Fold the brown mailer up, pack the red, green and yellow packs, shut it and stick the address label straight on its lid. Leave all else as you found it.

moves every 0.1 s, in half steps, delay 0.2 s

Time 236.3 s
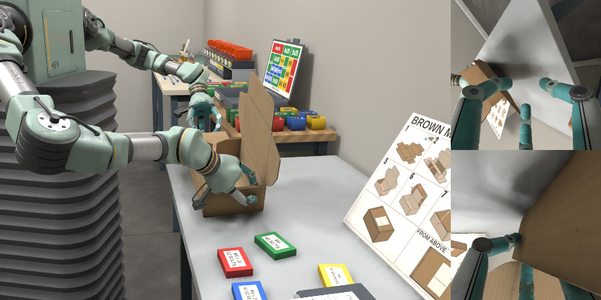C517 R520607505564562546481455587003t500484645i506503646m496504646e426557437 L488597605518570431489572569048t500532647i527484647m472484647e421544686

hold
L481530492488494504500
L467560482479490507500
L469566468479490507500
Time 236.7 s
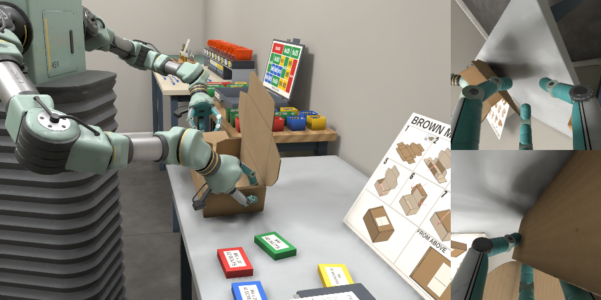C517 R520607505564562546481455587003t500484645i506503646m496504646e426557437 L488598605519569430489572568048t500532647i527484647m472484647e420544687

R496496503 L486548455
R495496505496500499500 L503528445492496499500
R495496507490500497500 L509518444
R495496511483500496500 L508510457
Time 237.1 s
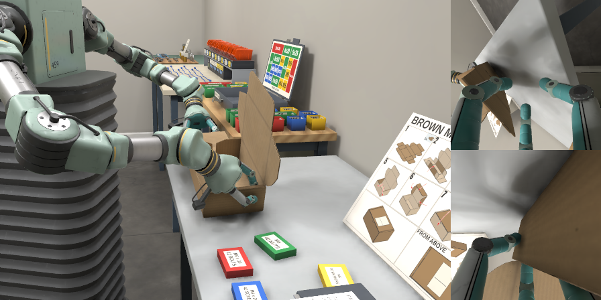C517 R519607505564562545481455588003t500484645i506503646m496504646e426557437 L485607599520562424484578560048t500532647i527484647m472484647e419551684

R495494511481500494500
R495494509485500496500
hold
hold
